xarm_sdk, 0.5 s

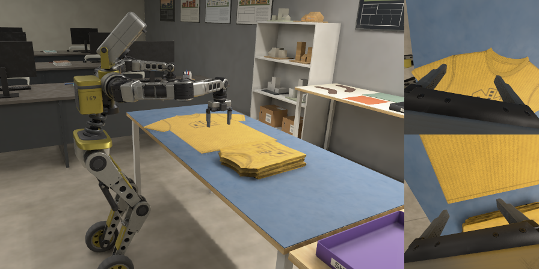R 521 -297 142, 0 0 -100, 100 2 0, 110. L 506 325 142, 1 0 -100, 100 2 1, 110. Base. Camera -315 -1735 646, 43 84 -32, 89 -45 3
right.set_servo_cartesian([520.9, -297.3, 141.7, 179.9, 0.0, 91.3])
right.set_gripper_position(850)
left.set_servo_cartesian([506.4, 324.8, 142.2, 179.7, 0.0, 91.0])
left.set_gripper_position(850)
base.move(0.0, 0.0, 0.0)

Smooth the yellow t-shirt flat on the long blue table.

right.set_servo_cartesian([520.4, -299.0, 89.4, 179.9, 0.0, 91.3])
right.set_gripper_position(571)
left.set_servo_cartesian([506.3, 324.8, 90.3, 179.7, 0.0, 91.0])
left.set_gripper_position(572)
